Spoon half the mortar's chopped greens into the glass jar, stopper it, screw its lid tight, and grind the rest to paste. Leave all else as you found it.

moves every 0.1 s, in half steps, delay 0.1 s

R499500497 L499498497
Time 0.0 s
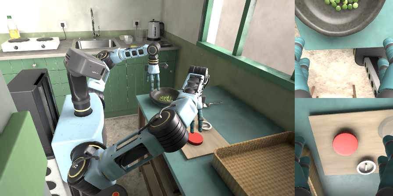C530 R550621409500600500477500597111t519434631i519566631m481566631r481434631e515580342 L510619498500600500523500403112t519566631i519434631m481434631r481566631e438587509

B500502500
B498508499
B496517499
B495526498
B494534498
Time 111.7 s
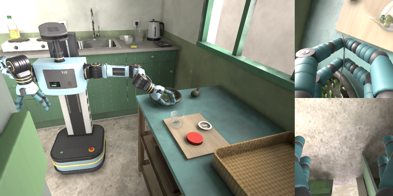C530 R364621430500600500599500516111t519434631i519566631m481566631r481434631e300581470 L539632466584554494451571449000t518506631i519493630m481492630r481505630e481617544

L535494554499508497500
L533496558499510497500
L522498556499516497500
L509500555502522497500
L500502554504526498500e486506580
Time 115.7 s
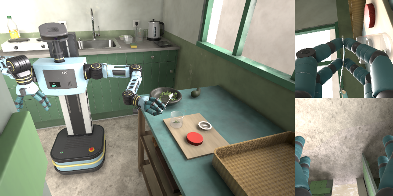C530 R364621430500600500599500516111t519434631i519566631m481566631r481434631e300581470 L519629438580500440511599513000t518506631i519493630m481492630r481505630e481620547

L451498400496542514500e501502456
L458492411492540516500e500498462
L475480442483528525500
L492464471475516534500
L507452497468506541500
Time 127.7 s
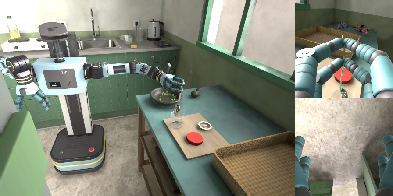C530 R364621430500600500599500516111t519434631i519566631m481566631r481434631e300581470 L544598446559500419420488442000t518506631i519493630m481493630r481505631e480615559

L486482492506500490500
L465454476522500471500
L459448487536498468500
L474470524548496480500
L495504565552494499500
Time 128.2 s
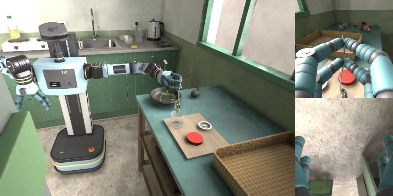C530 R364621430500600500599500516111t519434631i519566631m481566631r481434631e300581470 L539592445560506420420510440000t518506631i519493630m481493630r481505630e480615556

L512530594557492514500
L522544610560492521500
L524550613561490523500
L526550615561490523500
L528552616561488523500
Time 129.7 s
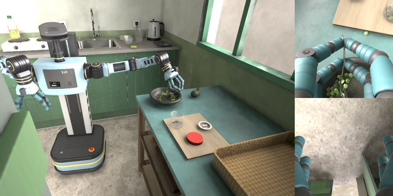C530 R364621430500600500599500516111t519434631i519566631m481566631r481434631e300581470 L550623488550574454419521446000t518506631i519493630m481493630r481505630e478613567

L480498487
L480498487
L480498487
L481498488
L481498488
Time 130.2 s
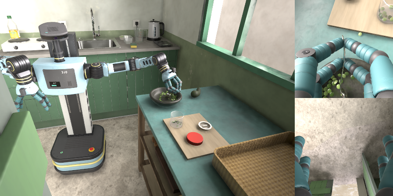C530 R364621430500600500599500516111t519434631i519566631m481566631r481434631e300581470 L546624485550574454419521446000t518506631i519493630m481493630r481505630e478613567

L480496487
L483488490
L486476492
L496480495507508507500
L503500495519520514500
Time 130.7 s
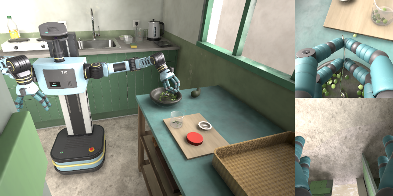C530 R364621430500600500599500516111t519434631i519566631m481566631r481434631e300581470 L543621482548575454418521447000t518506631i519493630m481493630r481505630e478613565

L511524493531532522500
L513540490538538526500
L513548490540540527500
L513550490542540528500
L505548491535536524500
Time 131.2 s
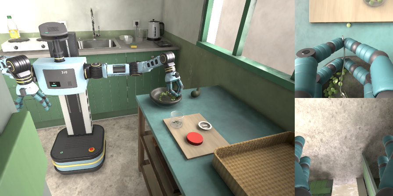C530 R364621430500600500599500516111t519434631i519566631m481566631r481434631e300581470 L547630480519593468403513479000t518506631i519493630m481493630r481505630e481614542

L497542493526524516500
L492532498
L488520500
L484510499
L479504499
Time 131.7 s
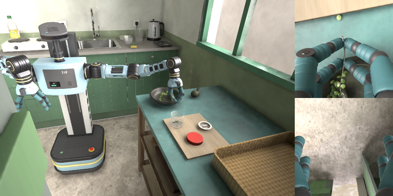C530 R364621430500600500599500516111t519434631i519566631m481566631r481434631e300581470 L546636479513596475401510487000t518506631i519493630m481492630r481505630e480613533

L476500497
L476498497
L476498497
L476498497
L476496497
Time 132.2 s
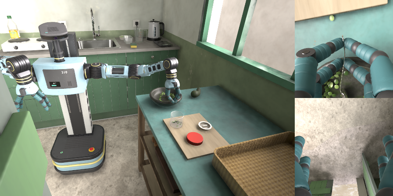C530 R364621430500600500599500516111t519434631i519566631m481566631r481434631e300581470 L541637478513596475401510487000t518506631i519493630m481492630r481505630e481615538

L476494497
L478484498
L484472499498498496500
L487462499496494483500
L488458497493486465500
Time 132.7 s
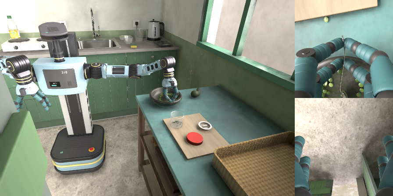C530 R364621430500600500599500516111t519434631i519566631m481566631r481434631e300581470 L538632477519595474402515485000t518506631i519493630m481493630r481505630e481615541

L484458495492480453500
L481458493489478446500
L479460492488478443500
L480462490488478443500
L482462491489478442500
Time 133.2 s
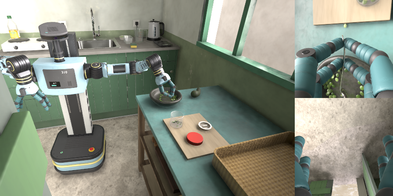C530 R364621430500600500599500516111t519434631i519566631m481566631r481434631e300581470 L536624476556579474418548468000t518506631i519493630m481493630r481505630e480613555

L483462490489478442500
L486468492490482452500
L489478495493490470500
hold
hold
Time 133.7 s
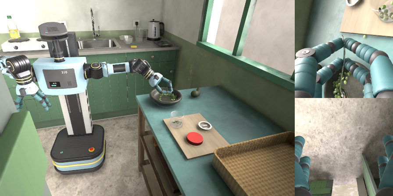C530 R364621430500600500599500516111t519434631i519566631m481566631r481434631e300581470 L534618474579556478440567457000t518506631i519493630m481493630r481505630e480613558

hold
hold
hold
L497498505500496500500
L497496524501478498500
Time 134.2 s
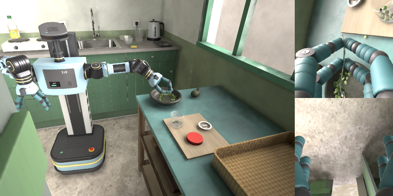C530 R364621430500600500599500516111t519434631i519566631m481566631r481434631e300581470 L534618474580556478440567456000t518506631i519493630m481493630r481505630e480613558

L494500544500462496500i501525485m501525484r501472480
L490530539500464496500
L487560520501476498500
L489566507
L495554504
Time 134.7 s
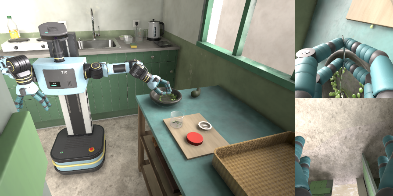C530 R364621430500600500599500516111t519434631i519566631m481566631r481434631e300581470 L533626480583555494451568446000t518506631i519493630m481492630r481505630e480613558

L510534513501494498500
L525520525504490498500
L536508536504484498500e501506503
L543504541504482498500e501508498
L544502536504480498500
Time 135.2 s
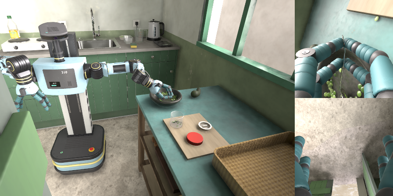C530 R364621430500600500599500516111t519434631i519566631m481566631r481434631e300581470 L538631485584554502456570443000t518506631i519493630m481492630r481505630e480613559

L542502531506478499500
L540500527504476498500
L539500524504476498500
L539500524504476498500
L539500524504478498500
